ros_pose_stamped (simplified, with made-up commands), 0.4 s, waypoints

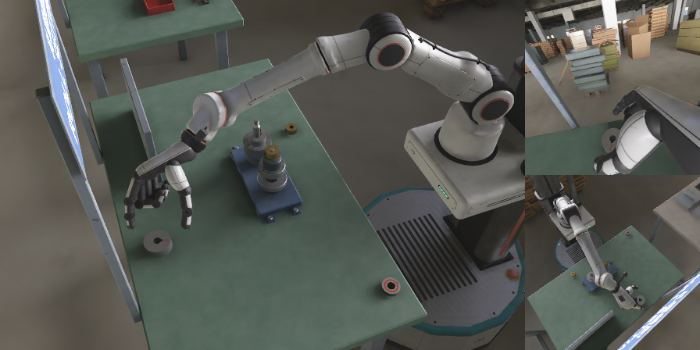R 927 17 90, 24 65 -72, 93 -36 -2, 72, tips 21 3 176, 22 130 178, 9 62 106, -14 57 94, -31 56 85. Base. Camera 934 808 1111, -21 -62 -76, -94 34 -2
pose: {position: {x: 0.9272, y: 0.0171, z: 0.0899}, orientation: {x: -0.766, y: -0.523, z: -0.304, w: 0.217}}
gripper: {position: 0.0720}
thumb: {thumb_x: 0.0213, thumb_y: 0.0026, thumb_z: 0.1764}
index: {index_x: 0.0217, index_y: 0.1300, index_z: 0.1783}
middle: {middle_x: 0.0087, middle_y: 0.0617, middle_z: 0.1056}
ring: {ring_x: -0.0140, ring_y: 0.0573, ring_z: 0.0936}
little: {little_x: -0.0306, little_y: 0.0556, little_z: 0.0848}
base: {forward: 0.0000, left: 0.0000, turn_left: 0.000}

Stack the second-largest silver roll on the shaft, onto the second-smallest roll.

pose: {position: {x: 0.9406, y: 0.0243, z: 0.0810}, orientation: {x: -0.773, y: -0.512, z: -0.312, w: 0.205}}
thumb: {thumb_x: 0.0214, thumb_y: 0.0020, thumb_z: 0.1765}
index: {index_x: 0.0219, index_y: 0.1303, index_z: 0.1782}
middle: {middle_x: 0.0088, middle_y: 0.0617, middle_z: 0.1057}
ring: {ring_x: -0.0140, ring_y: 0.0573, ring_z: 0.0933}
little: {little_x: -0.0301, little_y: 0.0558, little_z: 0.0840}
base: {forward: 0.0000, left: 0.0001, turn_left: 0.000}
